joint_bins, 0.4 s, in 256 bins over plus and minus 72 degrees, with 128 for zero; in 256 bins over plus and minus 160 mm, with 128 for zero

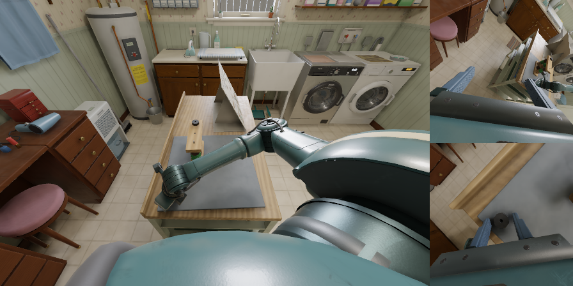R joints 60 30 -94 110 -139 71 61, 407 -46 27, 31 15 -94, 44 -90 1, 47. L joints -14 55 58 123 -83 93 9, 355 413 347, 65 -41 -64, -23 -91 35, 110. Torso joints 481. Base. Head -32 44. Camera 99 -44 572, 61 -38 -70, -54 -84 0

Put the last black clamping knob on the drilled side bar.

128 128 128 128 128 128 128 53 128 128 128 128 128 128 128 255 128 128 128 128 128 128
